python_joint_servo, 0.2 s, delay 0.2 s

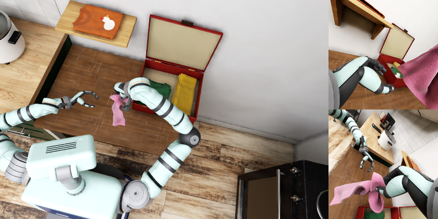R joints 104 55 -45 102 132 -99 43, 466 -42 1158, 0 0 -100, 45 89 0, 3, tips 16 34 103, 15 51 105, 2 47 104. L joints 33 70 -25 130 69 -28 98, 472 114 990, 0 -95 -32, -100 0 0, 37, tips 12 -14 105, 18 -64 105, 3 -63 105. Torso joints 187. Base. Camera 75 -221 2036, 40 -2 -92, 23 -96 12
right.servo_j([1.813, 0.960, -0.789, 1.779, 2.301, -1.727, 0.755])
right.gripper.move(0.003)
right.move_thumb(0.016, 0.034, 0.103)
right.move_index(0.015, 0.051, 0.105)
right.move_middle(0.002, 0.047, 0.104)
left.servo_j([0.577, 1.215, -0.439, 2.271, 1.200, -0.490, 1.709])
left.gripper.move(0.037)
left.move_thumb(0.012, -0.014, 0.105)
left.move_index(0.018, -0.064, 0.105)
left.move_middle(0.003, -0.063, 0.105)
torso.move(0.187)
base.move(0.000, 0.000, 0.000)

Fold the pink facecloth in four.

right.servo_j([1.781, 0.906, -0.741, 1.689, 2.420, -1.783, 0.520])
right.gripper.move(0.000)
right.move_thumb(0.016, 0.060, 0.089)
right.move_index(0.017, 0.032, 0.097)
right.move_middle(0.004, 0.039, 0.100)
left.servo_j([0.576, 1.215, -0.439, 2.270, 1.200, -0.490, 1.708])
left.move_middle(0.003, -0.064, 0.105)
